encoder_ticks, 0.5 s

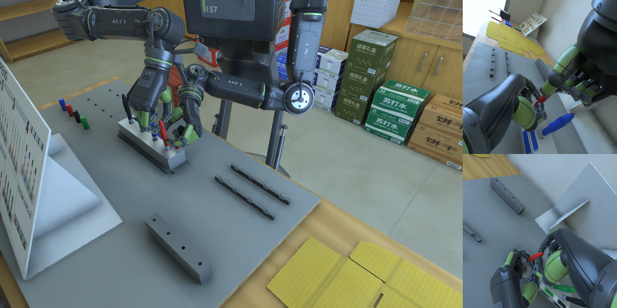R joints 80 23 -84 106 47 -96 93, 491 -37 939, -4 4 -100, 98 -22 -4, 0, tips 17 35 106, 19 56 108, 7 45 63, -10 43 56, -22 42 51. L joints 26 5 -66 104 -44 -89 146, 496 -34 899, 81 -44 -39, -48 -88 0, 0, tips 18 -36 106, 18 -56 109, 7 -45 62, -10 -43 55, -22 -42 51. Torso joints 412. Base. Camera 981 314 1361, -71 -26 -66, -32 95 -3
2956,2306,1091,3259,2580,960,3105,0,17,35,106,19,56,108,7,45,63,-10,43,56,-22,42,51,2338,2110,1301,3229,1549,1039,3714,0,18,-36,106,18,-56,109,7,-45,62,-10,-43,55,-22,-42,51,412,0,0,2048

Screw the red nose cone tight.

2956,2305,1092,3257,2583,960,3102,8,17,29,107,19,62,108,7,45,63,-11,43,55,-21,41,51,2338,2108,1300,3229,1549,1038,3714,0,20,-46,100,22,-43,99,7,-45,62,-10,-44,55,-21,-41,52,412,0,0,2048
